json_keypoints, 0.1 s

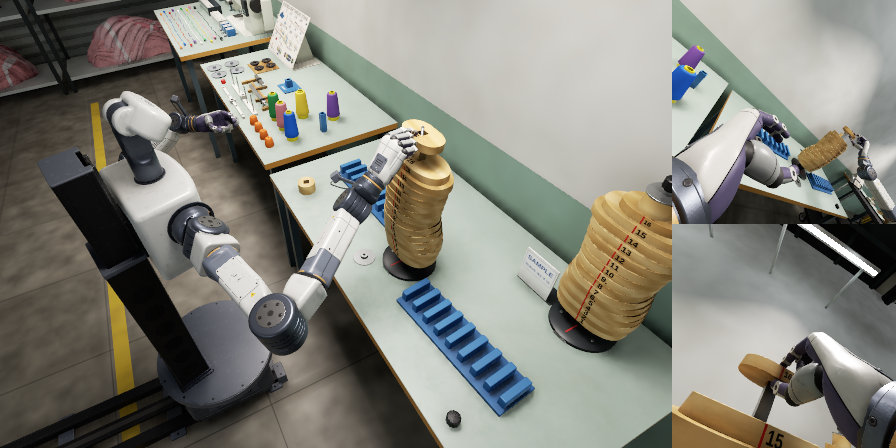R 559 -455 461, 100 -6 -7, 6 -2 100, 8, tips 18 31 124, 17 62 125, 7 45 63, -11 43 56, -22 42 51. L 395 252 282, 0 -100 1, -100 0 -8, 44, tips 15 -17 125, 23 -76 126, 6 -77 125, -10 -40 66, -21 -39 59. Base. Camera -110 -998 998, 44 58 -69, 76 -65 -6
{"right": {"points": [439.4, -447.8, 468.6, 558.1, -454.8, 447.0, 559.8, -455.4, 474.6], "thumb": [17.5, 30.7, 124.0], "index": [17.3, 61.8, 125.4], "middle": [6.7, 45.1, 62.6], "ring": [-10.5, 42.7, 56.0], "little": [-22.1, 42.1, 51.2]}, "left": {"points": [395.6, 372.0, 281.3, 363.1, 252.1, 279.6, 427.3, 251.9, 284.9], "thumb": [14.5, -17.1, 124.5], "index": [23.0, -76.5, 125.9], "middle": [6.4, -76.6, 125.3], "ring": [-9.8, -40.0, 65.7], "little": [-21.5, -38.9, 59.4]}, "base": [0.0, 0.0, 0.000]}

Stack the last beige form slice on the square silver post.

{"right": {"points": [438.6, -447.0, 463.9, 557.5, -454.1, 446.0, 558.8, -454.5, 466.0], "thumb": [19.1, 50.6, 117.0], "index": [19.3, 41.0, 117.4], "middle": [6.8, 45.1, 62.5], "ring": [-10.3, 42.6, 56.1], "little": [-21.4, 41.2, 51.8]}, "left": {"points": [395.5, 372.1, 281.4, 363.0, 252.2, 279.7, 427.3, 252.0, 285.0], "thumb": [14.5, -17.2, 124.6], "index": [23.3, -76.2, 125.9], "middle": [6.4, -76.8, 125.3], "ring": [-9.9, -40.0, 65.8], "little": [-20.7, -38.9, 58.6]}}
